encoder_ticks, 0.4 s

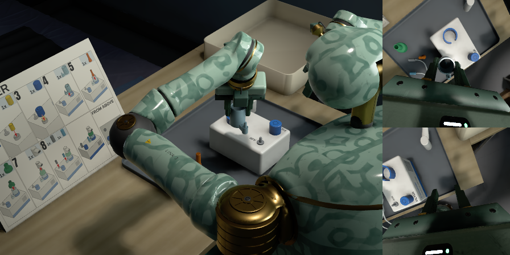R joints 104 57 -77 120 -136 108 19, 532 -239 150, 34 5 -94, 14 -99 0, 40. L joints 104 17 -73 105 -144 117 16, 523 -4 175, 30 -16 -94, -50 -87 -1, 36. Torso joints 193. Base. Camera -492 667 1053, 70 -38 -61, -49 -87 -2
3226,2699,1174,3417,501,3275,2266,40,3229,2239,1214,3242,407,3385,2227,36,193,0,0,2048

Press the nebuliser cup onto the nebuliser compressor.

3226,2700,1175,3417,502,3275,2266,40,3284,2154,1135,3127,417,3354,2415,26,193,0,0,2048
